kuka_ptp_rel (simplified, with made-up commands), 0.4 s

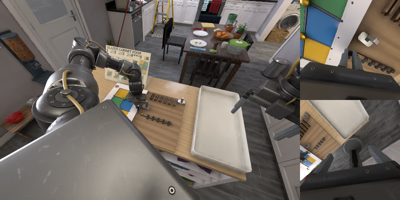R joints 144 -4 -133 106 -31 41 -159, 456 -25 1305, 0 0 -100, 0 -100 0, 110. L joints 74 71 -108 108 -59 -15 -15, 371 480 954, 0 0 -100, 66 -75 0, 13. Torso joints 924. Base. Head 48 50. Camera 102 58 1616, 43 48 -77, 74 -67 0

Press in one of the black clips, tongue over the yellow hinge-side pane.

L: PTP_REL {A1 -1.24, A2 4.84, A3 1.83, A4 -7.50, A5 1.36, A6 5.10, A7 4.55}
L: GRIP(0.0)
